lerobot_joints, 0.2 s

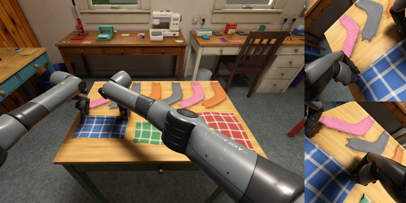R joints 77 -6 -57 28 55 -75 48, 655 98 139, -43 3 -90, 90 -2 -43, 0, tips 16 40 124, 24 53 125, 6 51 125, -14 42 56. L joints 57 46 -52 64 68 -75 17, 678 299 142, -41 5 -91, -90 12 41, 0, tips 16 -36 125, 24 -50 125, 6 -49 125, -14 -43 56. Torso joints 589. Base. Head -5 41. Camera 134 -7 687, 75 -7 -66, -9 -100 0
{"right_j1.pos": 77.1, "right_j2.pos": -5.6, "right_j3.pos": -57.3, "right_j4.pos": 28.1, "right_j5.pos": 55.4, "right_j6.pos": -75.1, "right_j7.pos": 48.4, "right_grip.pos": 0, "right_thumb_x.pos": 16.4, "right_thumb_y.pos": 40.4, "right_thumb_z.pos": 123.9, "right_index_x.pos": 23.9, "right_index_y.pos": 52.6, "right_index_z.pos": 125.5, "right_middle_x.pos": 5.6, "right_middle_y.pos": 50.9, "right_middle_z.pos": 124.6, "right_ring_x.pos": -13.5, "right_ring_y.pos": 42.4, "right_ring_z.pos": 56.3, "left_j1.pos": 56.6, "left_j2.pos": 46.4, "left_j3.pos": -51.8, "left_j4.pos": 64.1, "left_j5.pos": 67.6, "left_j6.pos": -74.6, "left_j7.pos": 17.2, "left_grip.pos": 0, "left_thumb_x.pos": 15.9, "left_thumb_y.pos": -35.7, "left_thumb_z.pos": 124.5, "left_index_x.pos": 23.7, "left_index_y.pos": -50.3, "left_index_z.pos": 124.9, "left_middle_x.pos": 5.6, "left_middle_y.pos": -49.5, "left_middle_z.pos": 125.5, "left_ring_x.pos": -13.6, "left_ring_y.pos": -42.8, "left_ring_z.pos": 56.1, "t1.pos": 589.5, "forward.pos": 0.0, "left.pos": 0.0, "turn_left.pos": 0.0, "pan.pos": -5.1, "tilt.pos": 41.3}

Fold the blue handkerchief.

{"right_j1.pos": 78.3, "right_j2.pos": -6.8, "right_j3.pos": -57.6, "right_j4.pos": 25.0, "right_j5.pos": 56.3, "right_j6.pos": -74.1, "right_j7.pos": 47.2, "right_grip.pos": 0, "right_thumb_x.pos": 18.6, "right_thumb_y.pos": 58.2, "right_thumb_z.pos": 117.2, "right_index_x.pos": 22.8, "right_index_y.pos": 41.2, "right_index_z.pos": 121.1, "right_middle_x.pos": 5.6, "right_middle_y.pos": 43.5, "right_middle_z.pos": 120.8, "right_ring_x.pos": -13.4, "right_ring_y.pos": 42.1, "right_ring_z.pos": 56.7, "left_j1.pos": 57.9, "left_j2.pos": 45.0, "left_j3.pos": -52.1, "left_j4.pos": 61.3, "left_j5.pos": 67.5, "left_j6.pos": -74.4, "left_j7.pos": 16.0, "left_grip.pos": 0, "left_thumb_x.pos": 18.3, "left_thumb_y.pos": -55.6, "left_thumb_z.pos": 117.8, "left_index_x.pos": 22.8, "left_index_y.pos": -39.3, "left_index_z.pos": 121.1, "left_middle_x.pos": 5.6, "left_middle_y.pos": -40.3, "left_middle_z.pos": 120.5, "left_ring_x.pos": -13.4, "left_ring_y.pos": -42.3, "left_ring_z.pos": 56.5, "t1.pos": 589.5, "forward.pos": 0.0, "left.pos": 0.0, "turn_left.pos": 0.0, "pan.pos": -5.1, "tilt.pos": 41.4}
